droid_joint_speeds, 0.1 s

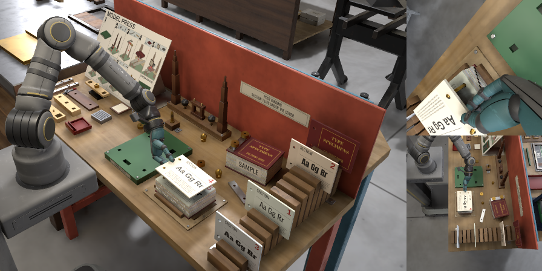R joints -39 41 -51 122 -34 41 -73, 354 -227 972, -2 -100 -3, -24 3 -97, 0, tips 15 35 104, 19 46 105, 3 44 104. Torso joints 592. Base. Camera -235 -948 1765, 56 57 -60, 72 -69 3

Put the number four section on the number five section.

[0.06, 0.05, 0.07, -0.01, 0.04, -0.06, 0.01, 1.00, 0.000, 0.000, 0.000, 0.000, 0.000, 0.000, 0.000, 0.000, 0.000, 0.000, 0.000, 0.000, 0.00]
